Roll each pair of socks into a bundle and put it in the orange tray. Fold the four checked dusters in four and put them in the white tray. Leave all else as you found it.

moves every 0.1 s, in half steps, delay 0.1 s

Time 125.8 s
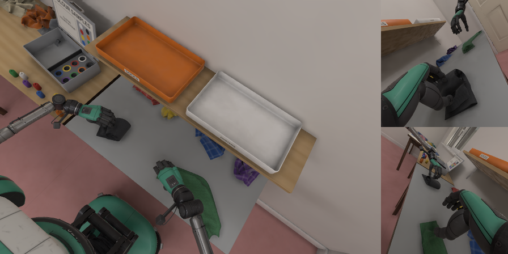C566 R496713287481594528448466578060t515509624i521584625m504585625r487585622l472586610e542663176 L429734351553584489418555517035t515478624i521429625m504428625r487428621l472426609e337688297

L497498500502502513500
L497498500504500512500
L498498501503500508500
hold
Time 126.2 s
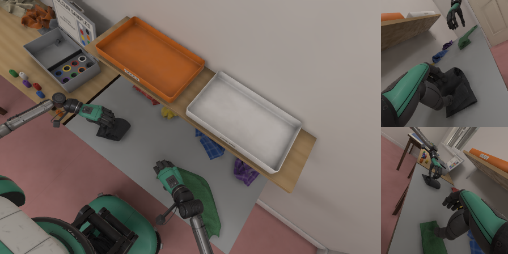C566 R496713287481594528448466578060t515509624i521584625m504585625r487585622l472586610e542663176 L427734351544590491412545519034t515478624i521429625m504428625r487428621l472426609e336685299

hold
hold
L498490501500502507500t500506500i500494500m500494500r500493500l500494500
L497480500502502513500t500512500i500488500m500488500r500488500l500490500
L496472501504504517500t500516500i500484500m500484500r500484500l500487500
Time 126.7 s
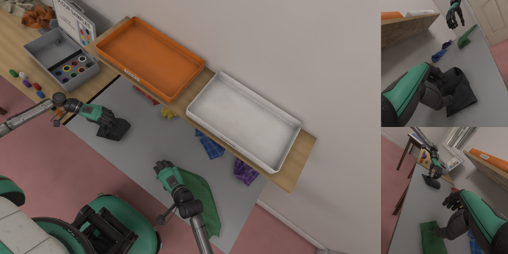C566 R496713287481594528448466578060t515509624i521584625m504585625r487585622l472586610e542663176 L427733351541591491412542519037t515479624i521428625m504427625r487427621l472425609e336683300

L496470501505504521500t500518500i500483500m500483500r500483500l500486499
L500468500506506525500t500518500i500485500m500483500r500483500l500487497
L504468499506506525500t500514500i500486500m500486500r500486500l500489496
L512472499507508527500l500492496
